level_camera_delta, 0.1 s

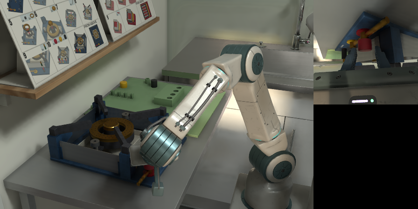R -27 560 833, -14 64 75, -98 1 -19, 40. Base. Camera 623, 0 43 90, 100 1 0

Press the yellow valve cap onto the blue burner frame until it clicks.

R504472515500496500500 B500500500
